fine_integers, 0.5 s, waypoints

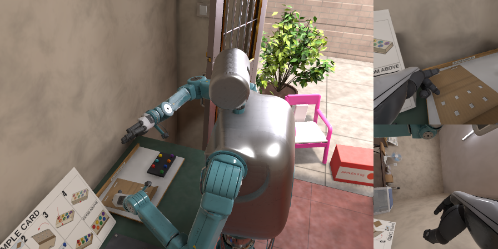R 445 70 399, 59 73 -34, -34 60 72, 28, tips 15 17 124, 15 77 125, 6 44 74. L 470 68 49, 1 -50 -87, -100 -2 0, 0, tips 52 -87 90, 15 -62 128, 6 -44 74. Base. Camera -14 894 1117, 22 -79 -58, -96 -28 1
44544,6955,39873,-258,21038,11440,2800,1509,1712,12423,1479,7660,12495,631,4364,7395,46952,6760,4875,19465,-19089,5211,0,5152,-8714,9028,1467,-6235,12779,618,-4372,7433,0,0,0

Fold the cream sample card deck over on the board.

49585,3520,31409,8593,24466,12264,2806,1528,1714,12422,1451,7664,12513,562,4367,7419,46951,6765,4862,19465,-19088,5205,0,2952,-4414,7928,970,-5729,12579,638,-4368,7512,-3,0,-1
